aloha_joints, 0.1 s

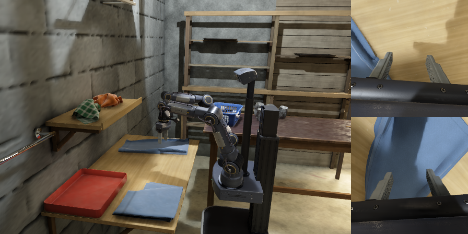R joints -10 36 23 55 -31 101 -18, 532 -123 158, 0 0 -100, -71 71 0, 61. L joints -19 26 0 67 -20 92 -2, 503 163 158, 4 0 -100, 35 94 2, 61. Torso joints 284. Base. Camera 212 1773 770, 13 -95 -27, -99 -14 2
[-0.331, 0.446, 0.002, 1.161, -0.348, 1.613, -0.034, 0.56, -0.182, 0.628, 0.393, 0.956, -0.538, 1.756, -0.321, 0.56, 0.284, 0.000, 0.000, 0.000]

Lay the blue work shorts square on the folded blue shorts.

[-0.332, 0.502, 0.038, 1.119, -0.352, 1.628, -0.171, 0.56, -0.145, 0.638, 0.406, 0.949, -0.551, 1.749, -0.461, 0.56, 0.284, 0.000, 0.000, 0.000]
